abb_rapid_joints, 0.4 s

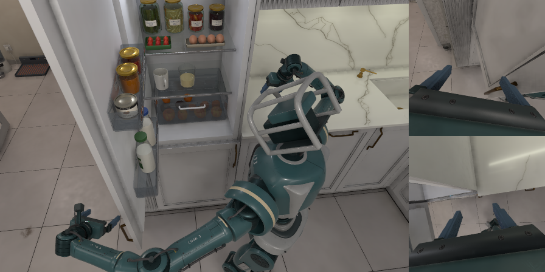R joints 140 95 -94 131 -78 112 80, 300 -391 366, 38 -6 -92, -64 -74 -21, 70. L joints 90 74 -99 56 -34 78 -93, 506 491 202, 35 -68 -64, -90 -44 -3, 110. Torso joints 487. Camera -93 624 1145, 43 -54 -72, -78 -62 0
T_ROB_R: MoveAbsJ [140.4,94.6,-93.8,130.8,-78.2,111.9,79.8], vmax, fine, tool0;
T_ROB_R: g_MoveTo 69.7;
T_ROB_L: MoveAbsJ [89.7,73.8,-99.4,55.9,-33.6,77.8,-92.6], vmax, fine, tool0;
T_ROB_L: g_MoveTo 109.8;
Set_torso [486.6];

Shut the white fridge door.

T_ROB_R: MoveAbsJ [140.3,94.6,-93.8,130.6,-78.2,111.9,79.7], vmax, fine, tool0;
T_ROB_L: MoveAbsJ [90.2,78.4,-99.3,68.6,-35.0,72.3,-88.6], vmax, fine, tool0;
